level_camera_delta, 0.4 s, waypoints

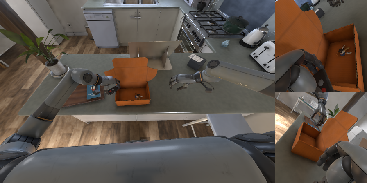R 255 514 362, -24 97 7, -93 -25 28, 35, tips 17 21 123, 26 73 125, 6 73 125, -15 73 121. L -168 522 350, -1 100 0, -75 -1 -66, 67, tips 17 -4 124, 27 -87 125, 6 -87 124, -14 -42 57. Base. Head -4 57. Camera 650, 0 84 54, 100 0 0

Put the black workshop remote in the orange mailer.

R500500500500499500501t500499500i500500500m500500499r500500499 L578527517500500500485t501483500i499509500m500508500r500500500 B500500500
